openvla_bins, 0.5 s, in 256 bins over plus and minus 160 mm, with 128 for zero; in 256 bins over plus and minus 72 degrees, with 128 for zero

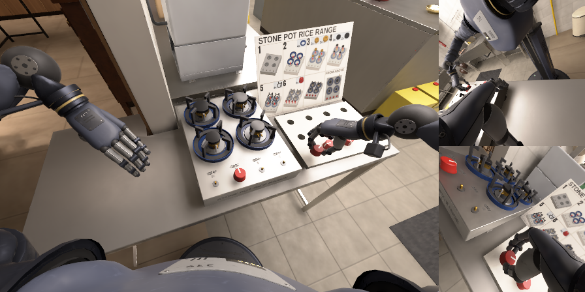R 323 7 558, 1 58 82, -68 -60 43, 24, tips 15 26 124, 24 65 125, 6 66 125, -10 41 57, -22 41 52. L -254 31 427, -1 58 81, -85 -44 30, 96, tips 15 31 112, 21 -124 112, 4 -125 113, -12 -125 109, -29 -121 89. Base. Camera 526, 0 -58 -82

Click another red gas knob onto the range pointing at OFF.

73 132 91 128 93 79 24 128 128 128 128 128 128 128 128 128 128 129 128 128 129 127 128 128 128 128 128 128 255 128 128 128 128 128 128 128 128 128 128 128 128 128 128 128 128 128 128
